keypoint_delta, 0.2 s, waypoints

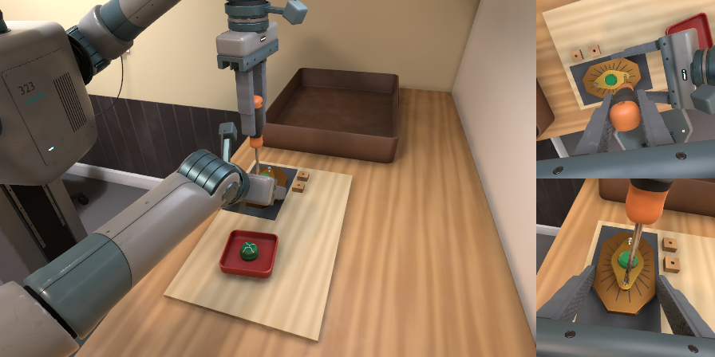R -28 427 561, 24 63 74, 95 0 -31, 88. L -33 269 557, 0 100 1, -42 1 -91, 33. Base. Camera 1256, -1 58 81, 100 2 0

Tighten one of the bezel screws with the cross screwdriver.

R500500500510501497490501503 L502503503504500536495500460
